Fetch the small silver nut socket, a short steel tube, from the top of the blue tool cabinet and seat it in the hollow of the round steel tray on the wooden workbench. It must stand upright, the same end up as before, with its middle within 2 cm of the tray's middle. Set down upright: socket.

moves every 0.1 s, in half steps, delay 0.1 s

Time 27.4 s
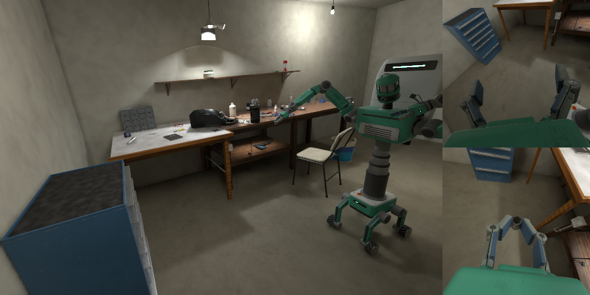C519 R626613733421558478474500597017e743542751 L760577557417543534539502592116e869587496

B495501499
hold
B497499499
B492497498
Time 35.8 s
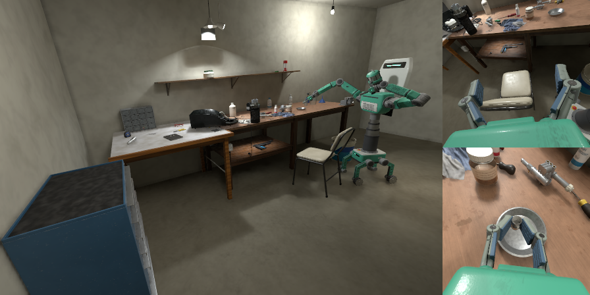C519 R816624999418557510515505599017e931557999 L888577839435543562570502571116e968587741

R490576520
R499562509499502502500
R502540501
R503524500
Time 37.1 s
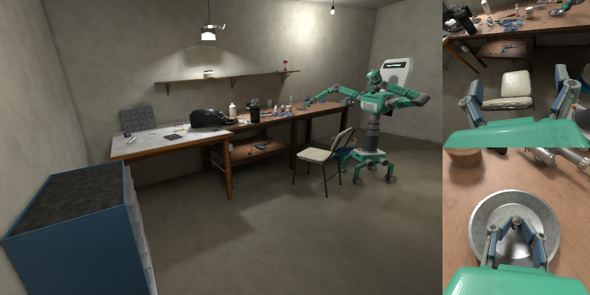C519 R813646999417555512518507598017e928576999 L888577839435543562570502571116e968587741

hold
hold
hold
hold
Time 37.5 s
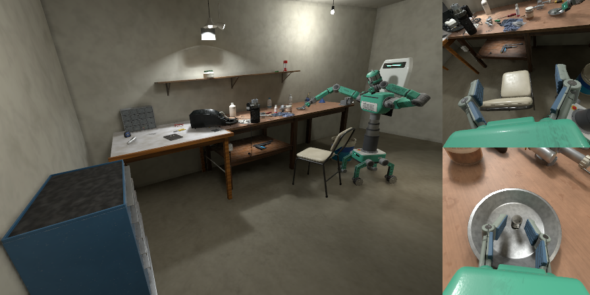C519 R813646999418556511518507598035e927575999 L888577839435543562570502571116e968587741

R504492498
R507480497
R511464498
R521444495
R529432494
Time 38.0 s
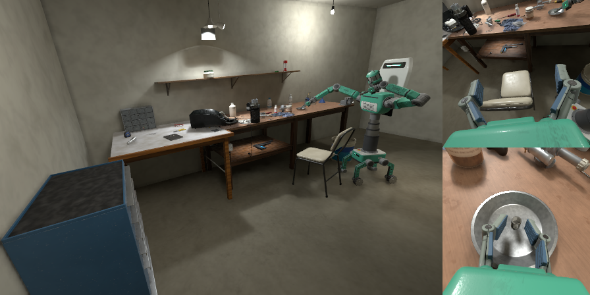C519 R814643999418556511518507598035e928572999 L888577839435543562570502571116e968587741

R540422492
R549422491
R551430490
R549442494
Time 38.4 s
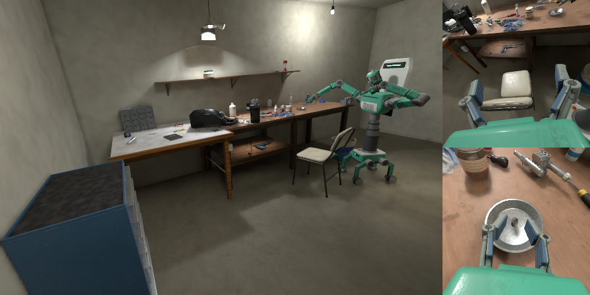C519 R821628999418555511518507598035e937559999 L888577839435543562570502571116e968587741

R536460494
R526474494
hold
R504494498
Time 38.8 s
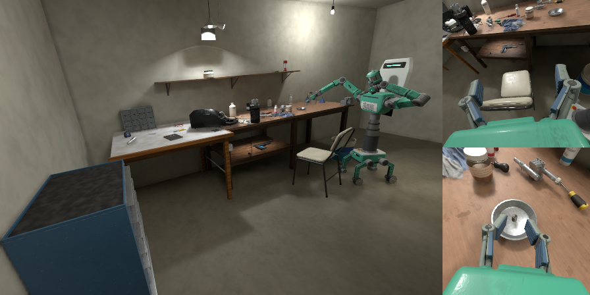C519 R830619999418555511518507598035e944551999 L888577839435543562570502571116e968587741

hold
hold
R503496500
hold
hold
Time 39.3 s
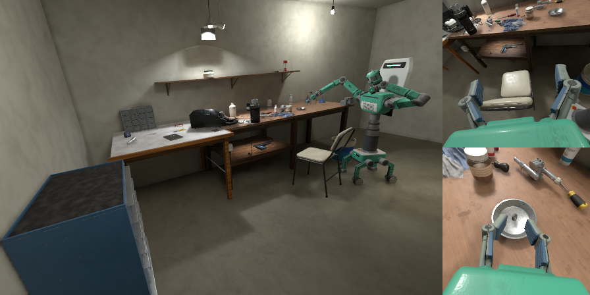C519 R830619999418556511518507598035e945550999 L888577839435543562570502571116e967587741

R502494501
hold
hold
hold
hold
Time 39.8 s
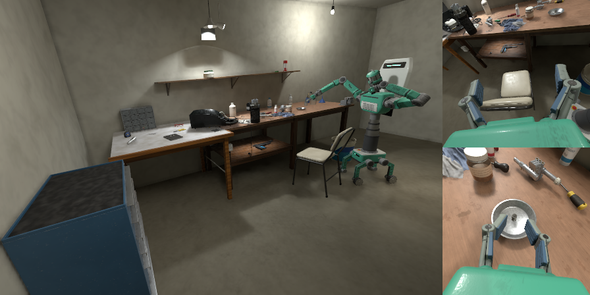C519 R830618999418556511518507598035e944550999 L888577839435543562570502571116e967587741

hold
hold
hold
hold
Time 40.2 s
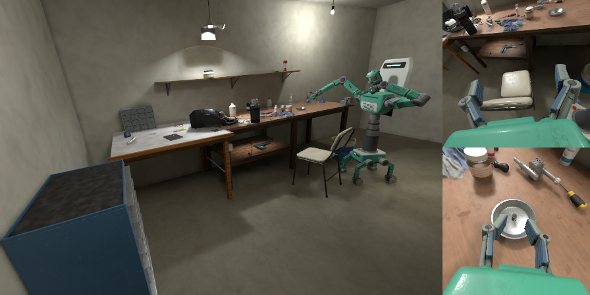C519 R830618999418556511518507598035e944550999 L888577839435543562570502571116e967587741

hold
hold
hold
hold
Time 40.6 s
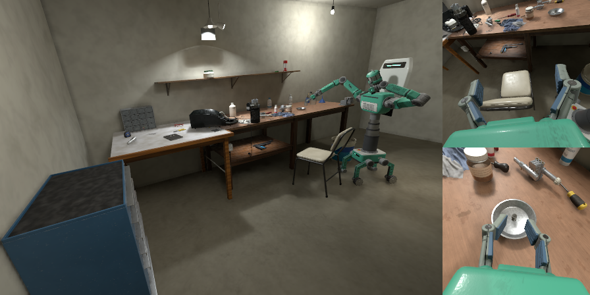C519 R830618999418556511518507598035e944550999 L888577839435543562570502571116e967587741

done
